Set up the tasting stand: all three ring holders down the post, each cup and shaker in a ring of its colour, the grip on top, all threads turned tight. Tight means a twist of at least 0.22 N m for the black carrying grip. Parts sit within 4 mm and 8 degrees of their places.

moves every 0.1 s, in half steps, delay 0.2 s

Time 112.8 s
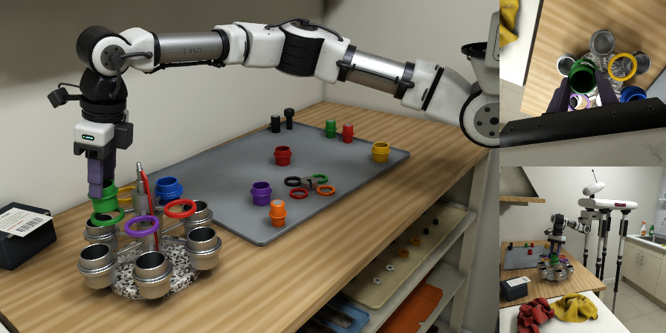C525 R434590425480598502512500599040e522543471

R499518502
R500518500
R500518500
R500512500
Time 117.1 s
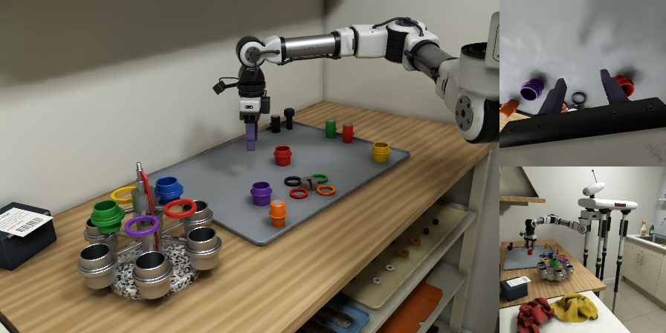C525 R500615529497600500512500599057e590553530

R567510558
R549508544
R534504532
R518502516
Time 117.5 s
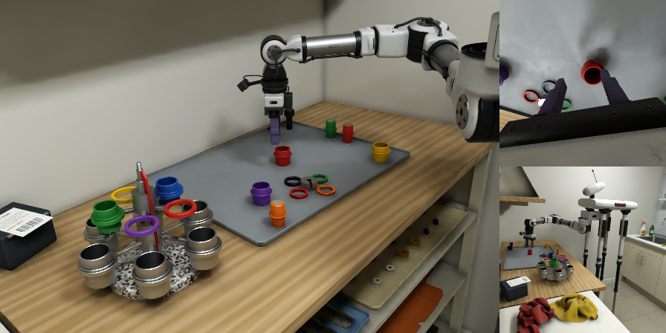C525 R515617542499600500511500599057e603554531

hold
R500500500
hold
hold
hold
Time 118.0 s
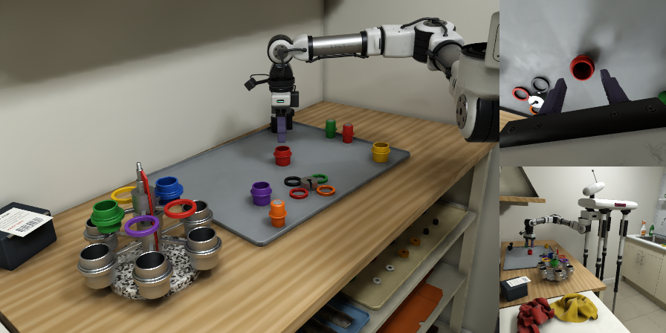C525 R518617545500600500511500599057e607555531

R500516500
R501532498
R501542498
R500538500
R500532500
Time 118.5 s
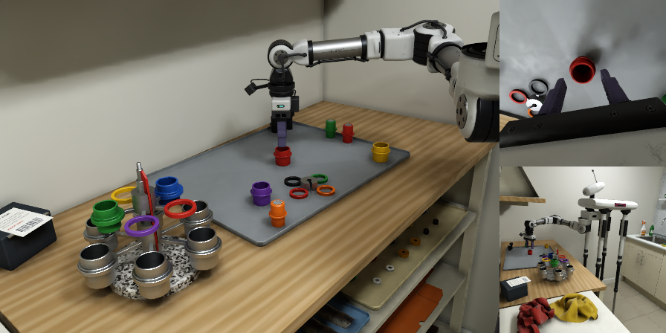C525 R518621545500600500511500599057e607556531

R498524499500500500472
R500516500
R500508500
hold
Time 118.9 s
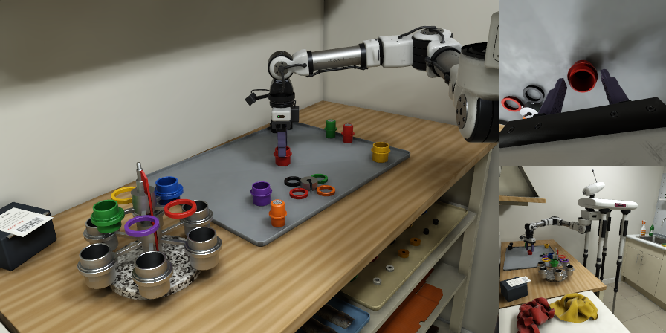C525 R518628545500600500511500599057e607559532

R500500500
hold
hold
hold
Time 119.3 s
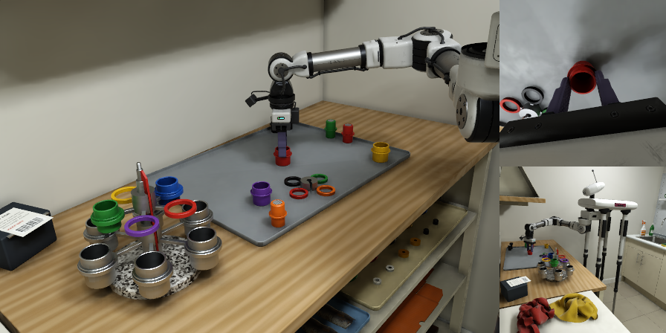C525 R518628545500600500511500599040e607560532

hold
R498474496
R494448485
R481438457
R467446428
R457456410e460476496
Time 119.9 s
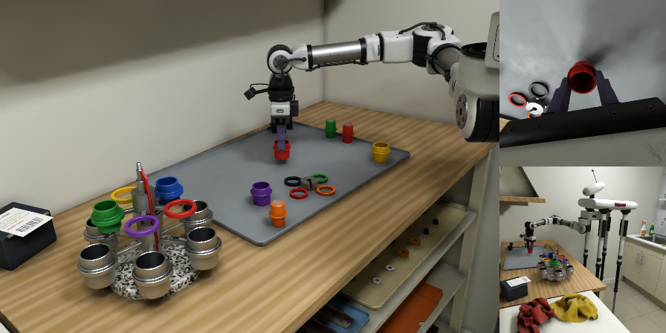C525 R517621543499600500512500599040e607557532

R454464400e452482496
R452468396e444482494
R452470396e441480491
R452470396e436478488
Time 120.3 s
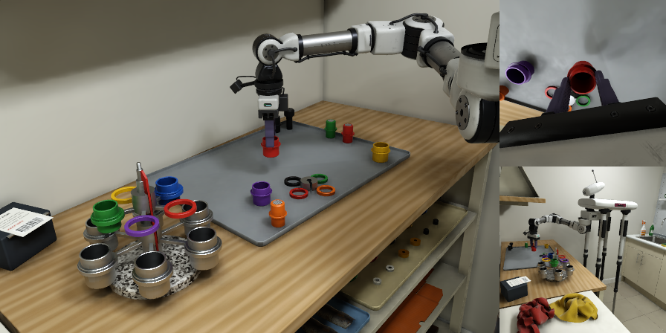C525 R508613524500600500512500599040e600552531

R452470396e433480485
R452468396
R452468396
R452470396
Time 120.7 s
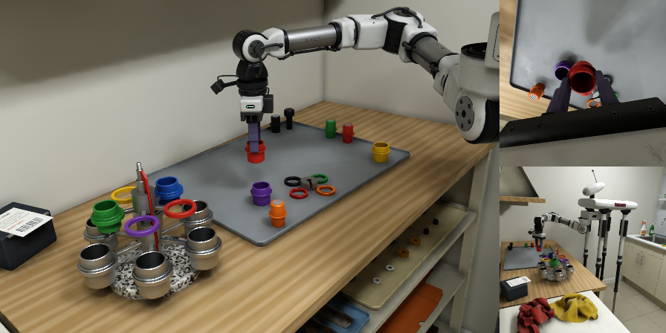C525 R499607505500600500512500599040e587547528

R452470396
R452468396
R454470397
R454470397
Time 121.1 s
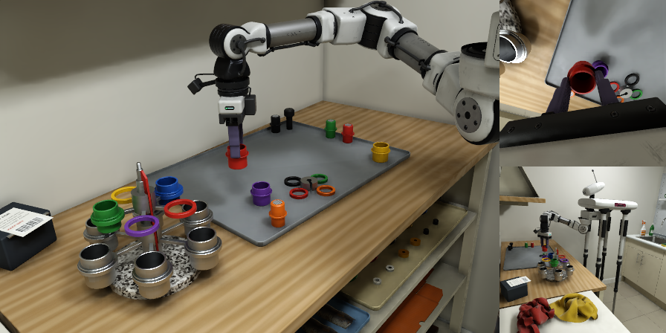C525 R488600480500600500512500599040e571542522

R452470396
R452468396
R452470399
R456472407
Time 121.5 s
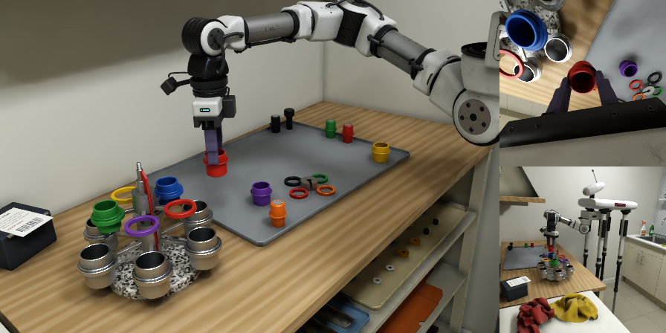C525 R478593458500600500512500599040e555538512

R463476418
R469482432
R475490445
R479498455
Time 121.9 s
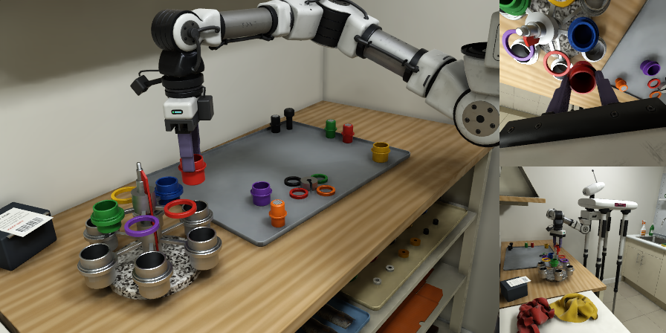C525 R470588439500600500512500599040e541535498

R484504465
R489510476
R491514483
R495516491
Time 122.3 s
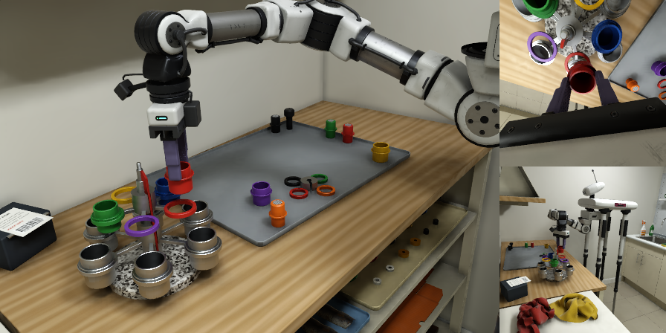C525 R466587431499600500512500599040e535535490

R497516495
hold
hold
hold
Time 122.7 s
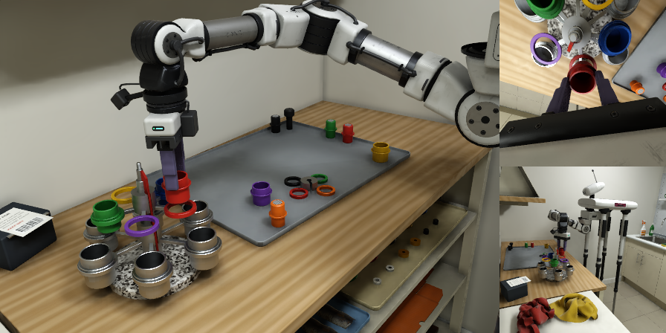C525 R465591429499600500512500599040e533537489

R502506501
R504514501
R502518501
R500520500
R500520500
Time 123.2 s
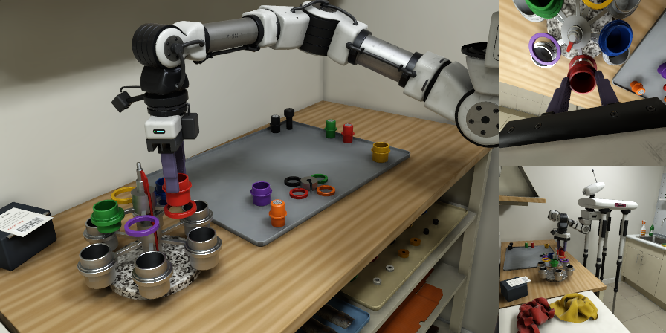C525 R465592429499600500512500599040e533537489

R501520498
R500512500
hold
R500500500
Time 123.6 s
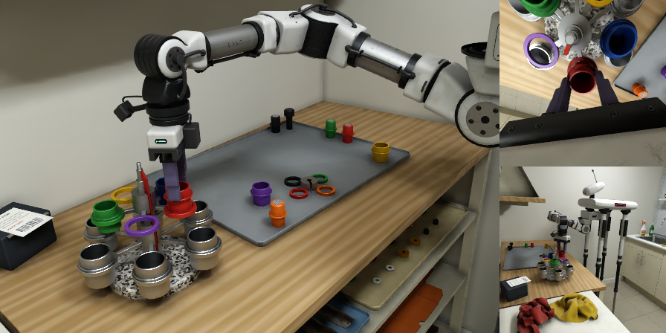C525 R465596429499600500512500599040e533539490

hold
R500502500
R500514500
R500524500500500500514
R500522500
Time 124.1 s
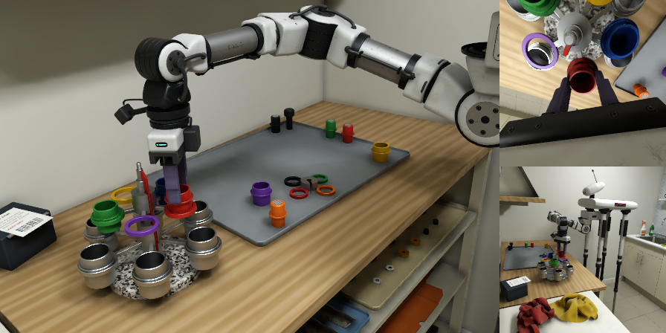C525 R465597429499600500512500599040e533539490

R500512500
hold
hold
hold
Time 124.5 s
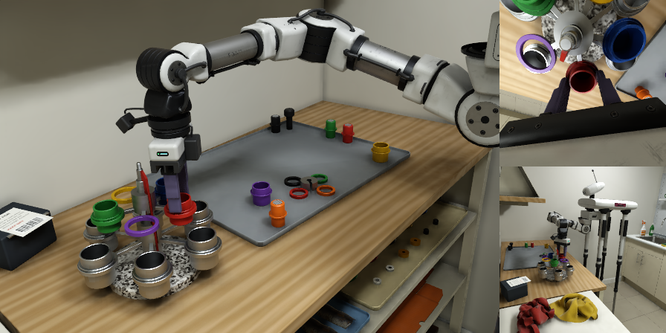C525 R465601429499600500512500599051e532541490

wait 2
R502476501
R507456508
R527456527e526484525
R550474547
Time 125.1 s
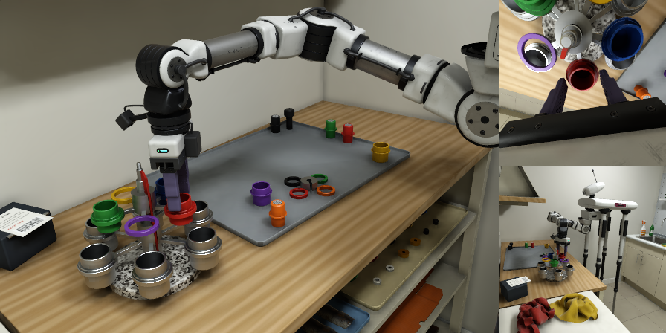C525 R465598429499600500512500599054e532540490

R566496565
R576510575
R582518577
R583520578
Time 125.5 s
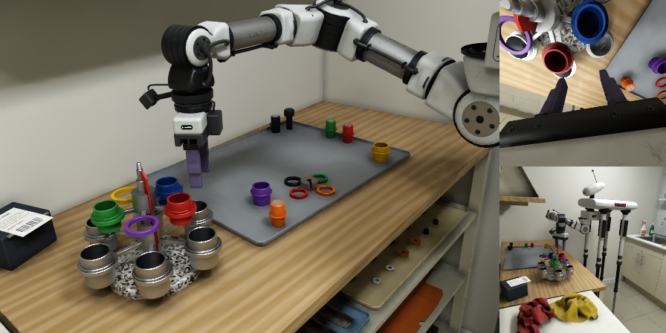C525 R476594440499600500512500599054e541537499

R582520577
R581520579
R581520579501500498500
R583520578
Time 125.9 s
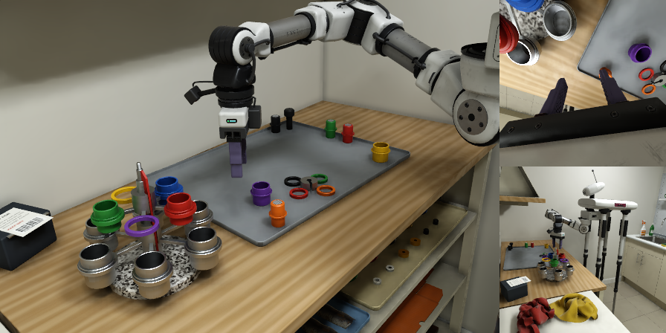C525 R493598456499600500512501599054e559538514

R583520578
R582520577501500498503
R581522579
R581522579
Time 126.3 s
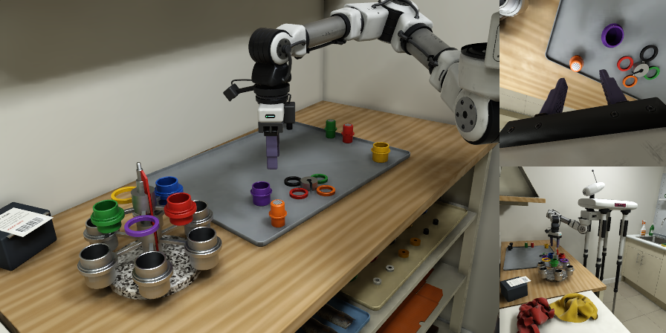C525 R511602472499600500512500599054e581540525

R582520577
R582518577e617530503
R583520578
R583520578
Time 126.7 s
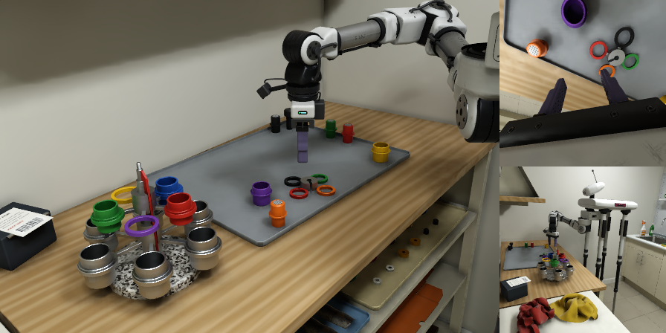C525 R528606488499600500512500599057e606544529

R582520577
R582518577
R582518577
R583518578
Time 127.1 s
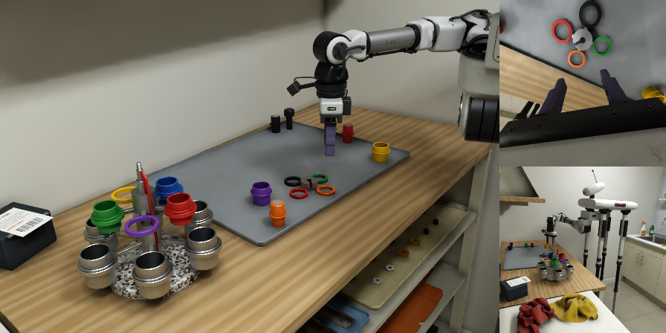C525 R545610505499600500512500599057e630551526

R583518578
R583516578
R583514576
R582512577
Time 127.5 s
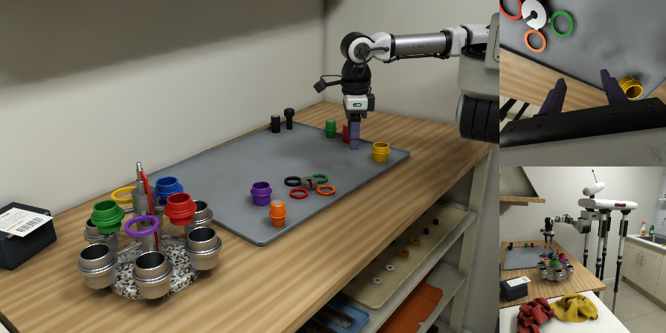C525 R562614521499600500511500599057e651556518

R575510569
R566508562
R550506547
R534504532
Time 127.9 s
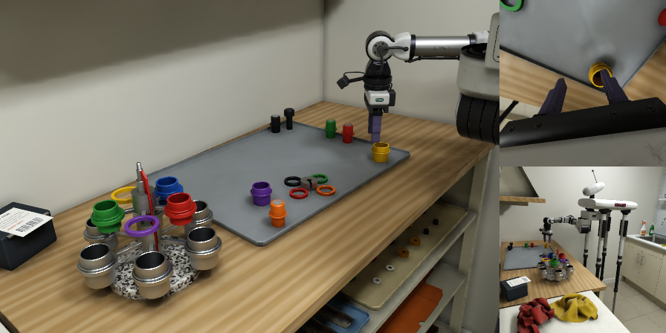C525 R576616535499600500511500599057e664559509

R516502515
hold
hold
hold
